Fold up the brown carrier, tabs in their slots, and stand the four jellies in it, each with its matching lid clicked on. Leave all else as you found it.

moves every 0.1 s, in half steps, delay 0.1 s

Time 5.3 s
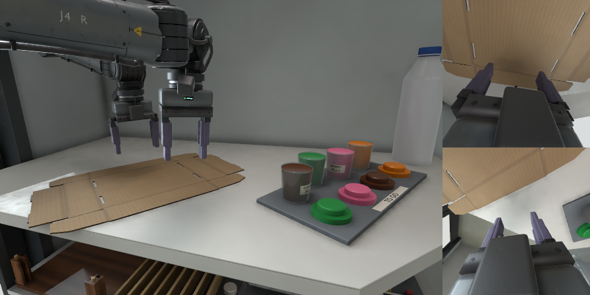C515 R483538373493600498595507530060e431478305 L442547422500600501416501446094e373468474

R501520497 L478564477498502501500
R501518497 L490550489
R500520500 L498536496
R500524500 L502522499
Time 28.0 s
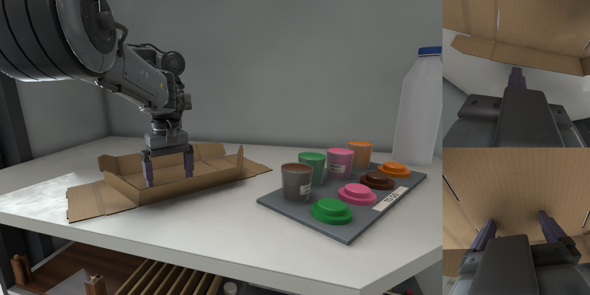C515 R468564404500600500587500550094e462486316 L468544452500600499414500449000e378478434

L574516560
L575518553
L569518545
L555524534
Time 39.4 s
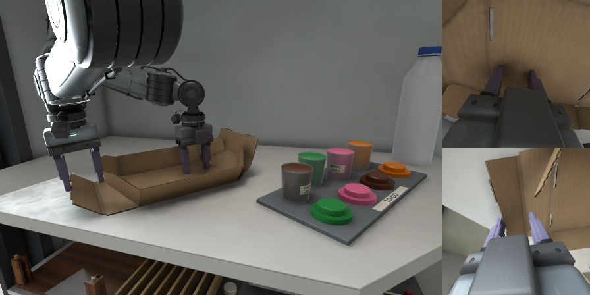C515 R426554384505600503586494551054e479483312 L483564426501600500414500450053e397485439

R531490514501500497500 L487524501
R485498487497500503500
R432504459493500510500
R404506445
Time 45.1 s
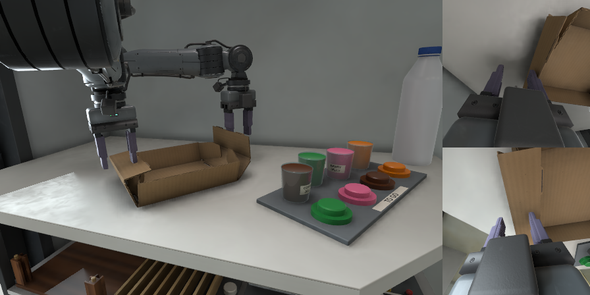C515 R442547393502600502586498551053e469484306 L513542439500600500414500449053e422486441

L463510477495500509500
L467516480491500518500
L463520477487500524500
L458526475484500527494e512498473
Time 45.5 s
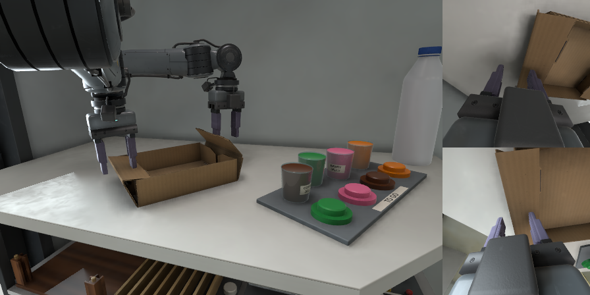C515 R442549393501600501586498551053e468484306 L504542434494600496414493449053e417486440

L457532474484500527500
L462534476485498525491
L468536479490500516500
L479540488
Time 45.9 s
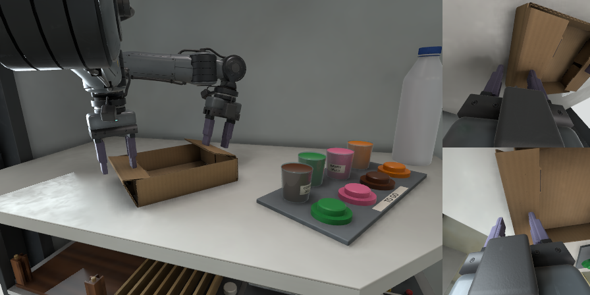C515 R442549393501600501586499551053e468484306 L496548429475596485418471451053e420486434

L494538496505500491500
L499534498511500482495
L503532501514500478500
L509532505515500475497
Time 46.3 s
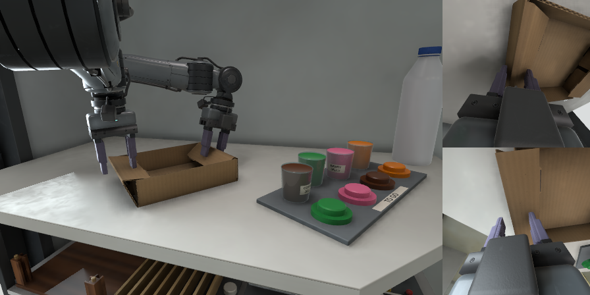C515 R442549393501600501586499551053e468484306 L494555428479597487417475451039e417486432

L507528506516500473500
L506520504514500474491
L506514504510500484500
L510510507506498493472
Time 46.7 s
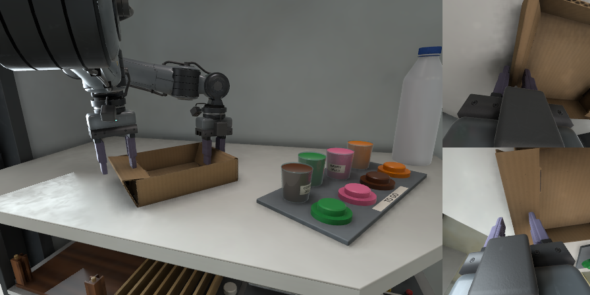C515 R442549393501600501586499551053e468484306 L495560429497600498414496449028e409486436

L512512508
L516512510
L515512509
hold
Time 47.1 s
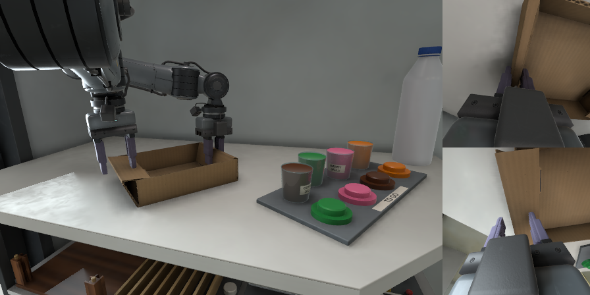C515 R442549393501600501586498551053e469484306 L495559429495600497414494449022e410486435

hold
hold
L512512508
hold
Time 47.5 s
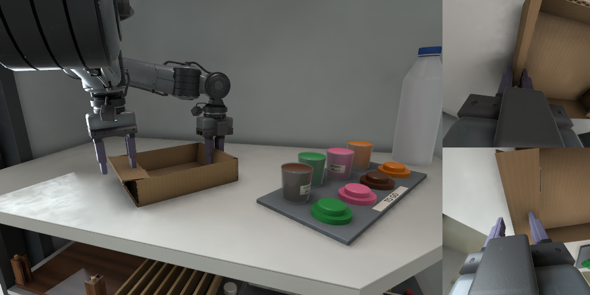C515 R442549393501600501586498551053e469484306 L495559429495600497414494449019e411486435

hold
hold
hold
hold
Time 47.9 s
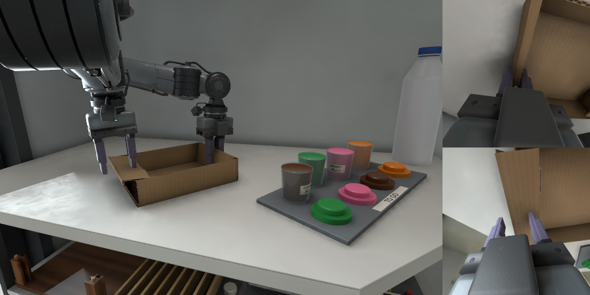C515 R442549393501600501586498551053e469484306 L496559429495600497414494449018e411486435

L510512507508498488524
hold
L510512507
hold
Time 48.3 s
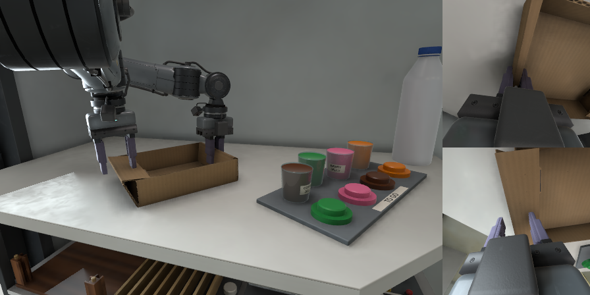C515 R442549393501600501586498551053e468484306 L496559429495600497414494449017e411486435

hold
hold
L500498500
L494494496
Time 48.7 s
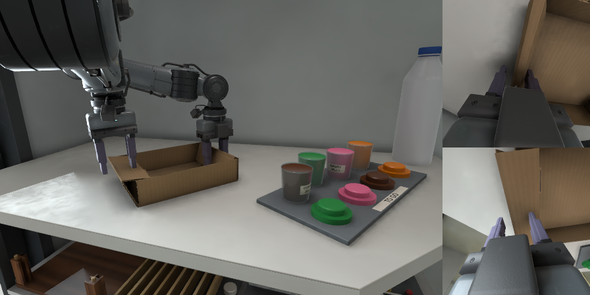C515 R442549393501600501586499551053e468484306 L497561430499600500414499449042e410486436

L488492492
L490494493500502500497
L497502497
L499512498500500500500
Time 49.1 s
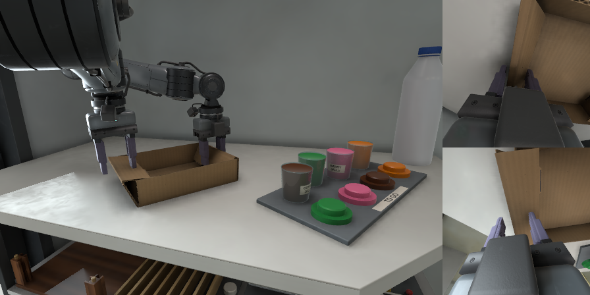C515 R442549393501600501586499551053e468484306 L495559429500600500414500449042e408486437

L497518499
L497514499504500494500
L499506498507500490491
L503504501
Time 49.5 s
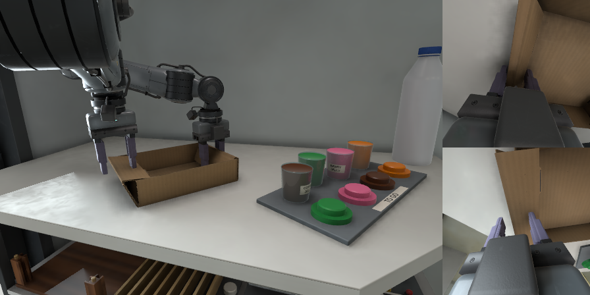C515 R442549393501600501586499551053e468484306 L494562428502600501414502449039e407486437

L506504504500500500469
L515504509497500503500
L518506511496500506500
L524506513496498506500
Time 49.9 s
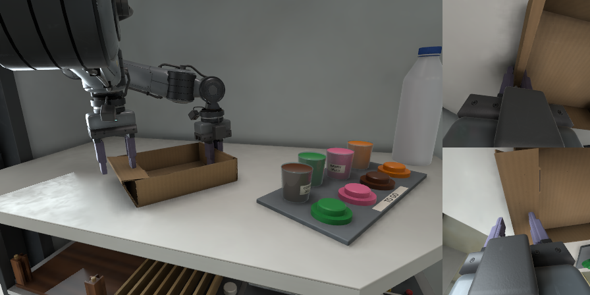C515 R442549393501600501586499551053e468484306 L496562430501600500414501449014e409486437

L530506517495498509500
hold
hold
hold
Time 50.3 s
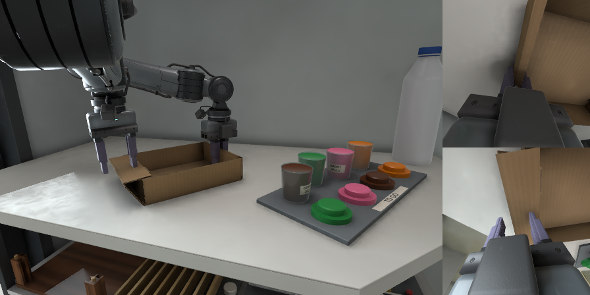C515 R442549393502600502586498551053e469484306 L499562431498600498414497450014e413486435

L505506506499498503500
L508508507508498488500
L508512507518498472500e464500528
L509514509521498464500
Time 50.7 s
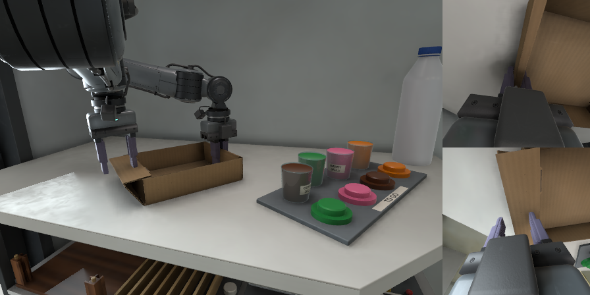C515 R442549393502600502586498551053e469484307 L500562431502600501414502449014e412486437

L508516507520498467500
L505516506515498475500
hold
hold
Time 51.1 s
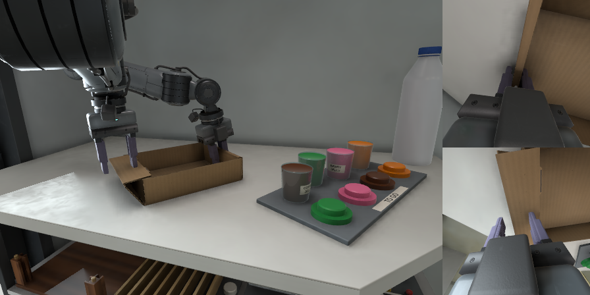C515 R442549393502600502586498551053e469484306 L501562432516598509415518450020e407486441

L502514504507498490524
R496516495498500501500 L499512503503498497500
R497508503505500491500 L496510502497498503500
R500498509510500480500 L496508500493498510500
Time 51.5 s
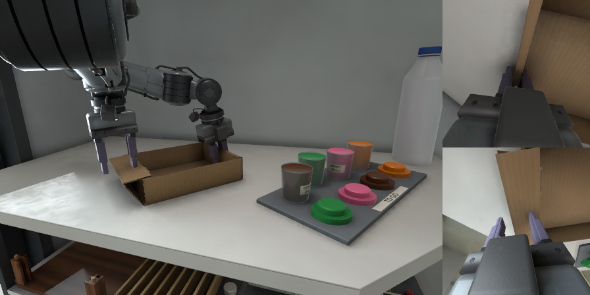C515 R442549393503600502586497551053e471484307 L501562432513599508415515450019e408486441

R500496509514500474500 L494508501492498512500
R503500505518500472497 L496504500493500514500
R510504502518500472500 L496510500495500509500
R517502503515500471492 L494518501
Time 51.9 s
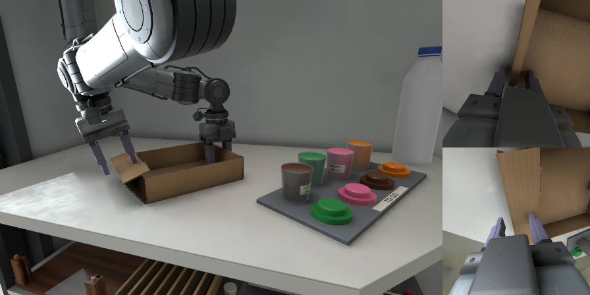C515 R442548395522597513583474549053e493480324 L499563431501600501414501449044e412487436

R526500512513500476500 L491514500
R534498517509498482500
R532500516504500494500
R521506512496500506500
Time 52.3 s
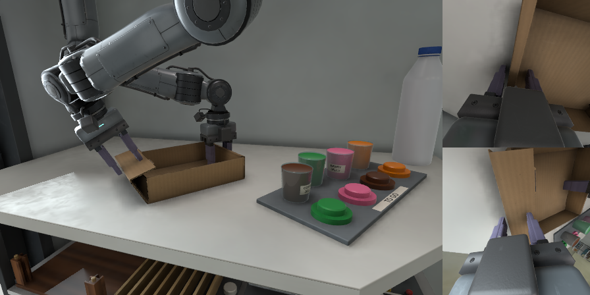C515 R448548397539589523576454546045e502474343 L499564432500600500414500449044e412486435

R512520508491500515500
R504532505488500521500
R496534500485500525500
R491530495486500526495
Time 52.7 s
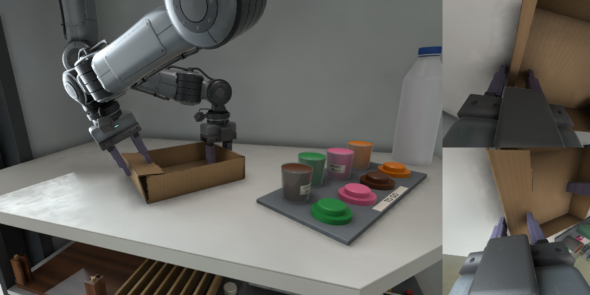C515 R451551399530594518580465548045e499477331 L499564432500600500414500449044e412486435

R489526494485500525500
R486534493485498525490 L493512499
R483540492482498528500 L497500497
R482546489481498531482 L499482498
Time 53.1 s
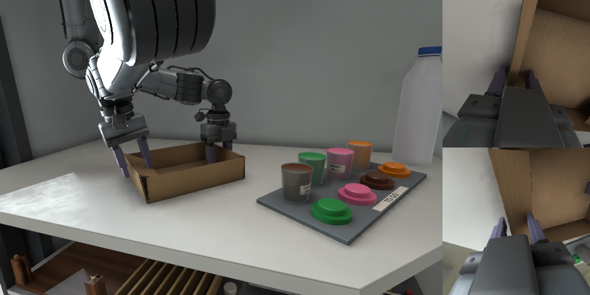C515 R451553399514599509585483550046e483482315 L499564432500600500414500449044e412486435

R472548482485498525500 L499450498
R468546479491498513490 L493426499499500498540
R493500499500500500490 L491528500501500502540
R493500499500500500490 L488566497499500503540
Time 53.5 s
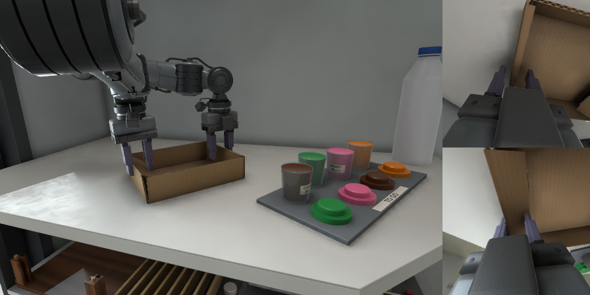C515 R452554399503600503586496550036e469485310 L501554432501600500414501449044e411486439

R504502505501502502490 L497522493498500501540
R499500503501500502490 L504494505502500499540
R499500503500500500490 L498502501500500500527
R498500501500500500490
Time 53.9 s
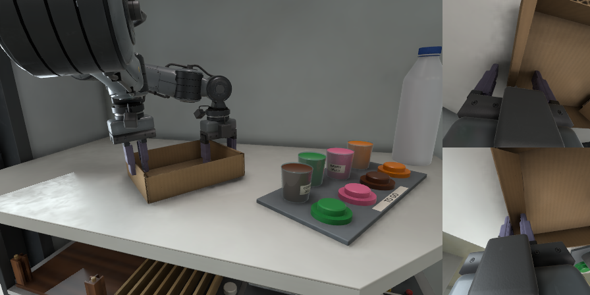C515 R451553399504600504586495550020e470485310 L499562431500600500414500449081e412487437

R498500501500500500491
R498500501500500500491
R501500502500500500491
hold
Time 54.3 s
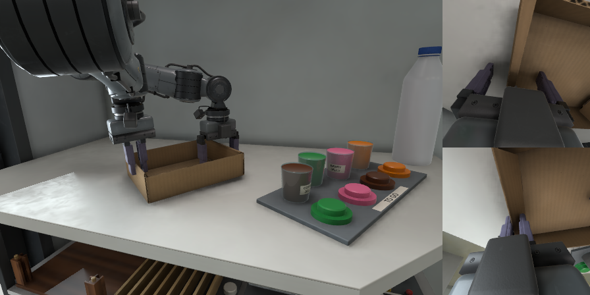C515 R451553399504600503586495550017e469485311 L499562431500600500414500449094e412486436

R500500500
hold
hold
hold
